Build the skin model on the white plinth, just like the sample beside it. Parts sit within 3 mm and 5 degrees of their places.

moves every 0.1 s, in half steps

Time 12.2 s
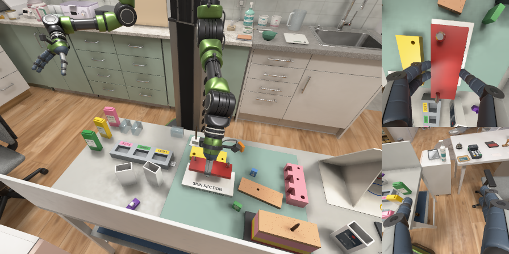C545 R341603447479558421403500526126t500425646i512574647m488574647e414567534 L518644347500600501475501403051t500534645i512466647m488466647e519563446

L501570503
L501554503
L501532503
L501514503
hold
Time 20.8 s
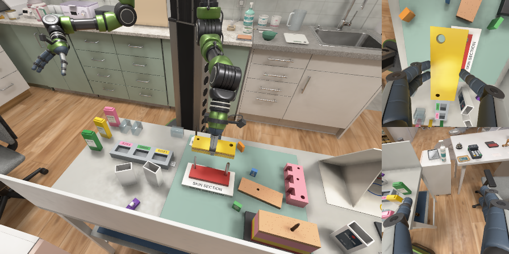C545 R341603447479558421403500526126t500425646i512574647m488574647e414567533 L521627359500600501476501403051t500534645i512466647m488466646e519567461

hold
hold
L497500486
L494502470
L490504453498500499500
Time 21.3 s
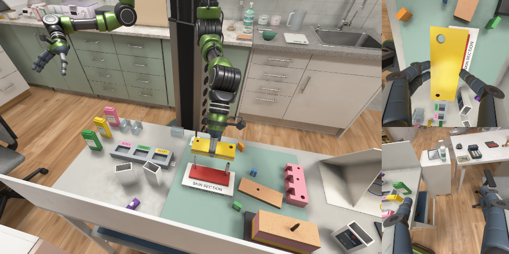C545 R341603447479558421403500526126t500425646i512574647m488574647e414567533 L521628356500600501476501403051t500534645i512466647m488466646e519567459

L488504448497500501500
L488502453
L491502462497500501500
L496508477
L499516491
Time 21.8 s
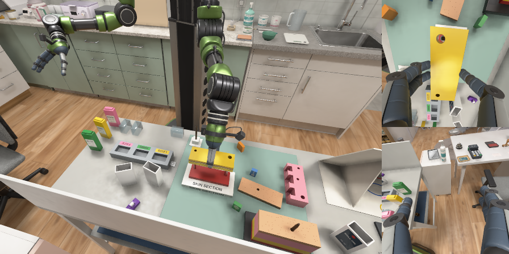C545 R341603447479558421403500526126t500425646i512574647m488574647e414567534 L519629347500600500476500403051t500534645i512466647m488466646e519565450

L500522500
L499528502
L499540502
L499552502
L501562503
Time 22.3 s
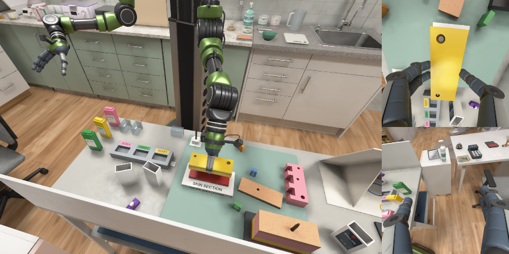C545 R341603447479558421403500526126t500425646i512574647m488574647e414567534 L519637347500600500476500403051t500534645i512466646m488466646e519564449

L501566503
L501560503
L501548503
L501528503
hold
